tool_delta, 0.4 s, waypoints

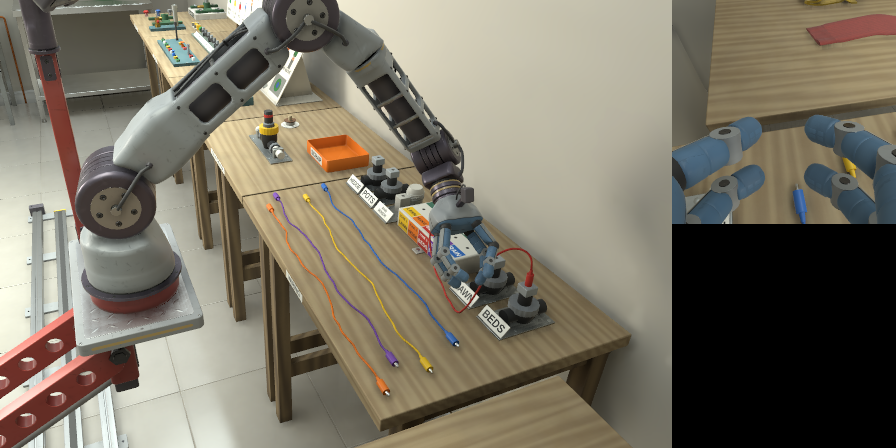R 252 602 843, 20 58 -79, -97 -1 -25, 28, tips 18 -22 146, 18 22 147, -18 22 146, -18 -22 146. Base. Camera 1602, 1 51 86, 100 -2 0

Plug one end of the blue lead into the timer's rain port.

R470520521514522491501t500500500i500500500m500500500r500500500 B500500500
